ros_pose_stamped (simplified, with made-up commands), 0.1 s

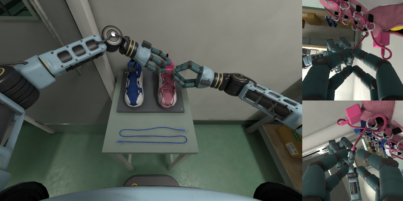R 532 -111 1001, 31 95 -1, -35 10 -93, 14, tips 19 -15 131, 19 15 131, -19 16 131, -19 -15 131. L 556 -57 1020, 1 -87 -50, 100 6 -7, 0, tips 19 7 131, 19 -9 131, -19 -6 132, -19 6 132. Base. Head 0 55. Camera 142 -1 1370, 56 0 -83, 0 -100 0
right_pose: {position: {x: 0.5319, y: -0.1112, z: 1.0007}, orientation: {x: -0.669, y: 0.239, z: 0.022, w: 0.703}}
right_gripper: {position: 0.0136}
right_thumb: {thumb_x: 0.0186, thumb_y: -0.0149, thumb_z: 0.1312}
right_index: {index_x: 0.0186, index_y: 0.0149, index_z: 0.1313}
right_middle: {middle_x: -0.0186, middle_y: 0.0155, middle_z: 0.1311}
right_ring: {ring_x: -0.0186, ring_y: -0.0154, ring_z: 0.1311}
left_pose: {position: {x: 0.5560, y: -0.0573, z: 1.0204}, orientation: {x: 0.580, y: 0.642, z: -0.366, w: 0.342}}
left_gripper: {position: 0.0000}
left_thumb: {thumb_x: 0.0188, thumb_y: 0.0069, thumb_z: 0.1310}
left_index: {index_x: 0.0186, index_y: -0.0085, index_z: 0.1315}
left_middle: {middle_x: -0.0186, middle_y: -0.0061, middle_z: 0.1318}
left_ring: {ring_x: -0.0186, ring_y: 0.0060, ring_z: 0.1317}
base: {forward: 0.0000, left: 0.0000, turn_left: 0.000}
head: {pan: 0.001, tilt: 0.959}

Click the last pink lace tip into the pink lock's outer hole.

right_pose: {position: {x: 0.5283, y: -0.1025, z: 1.0039}, orientation: {x: -0.656, y: 0.204, z: 0.028, w: 0.726}}
right_gripper: {position: 0.0142}
right_thumb: {thumb_x: 0.0186, thumb_y: -0.0154, thumb_z: 0.1315}
right_index: {index_x: 0.0186, index_y: 0.0152, index_z: 0.1314}
right_middle: {middle_x: -0.0186, middle_y: 0.0155, middle_z: 0.1314}
right_ring: {ring_x: -0.0186, ring_y: -0.0156, ring_z: 0.1313}
left_pose: {position: {x: 0.5572, y: -0.0627, z: 1.0229}, orientation: {x: 0.568, y: 0.635, z: -0.405, w: 0.332}}
left_thumb: {thumb_x: 0.0188, thumb_y: 0.0033, thumb_z: 0.1294}
left_index: {index_x: 0.0186, index_y: -0.0024, index_z: 0.1292}
left_middle: {middle_x: -0.0186, middle_y: 0.0000, middle_z: 0.1290}
left_ring: {ring_x: -0.0186, ring_y: -0.0001, ring_z: 0.1290}
base: {forward: 0.0000, left: 0.0001, turn_left: 0.000}
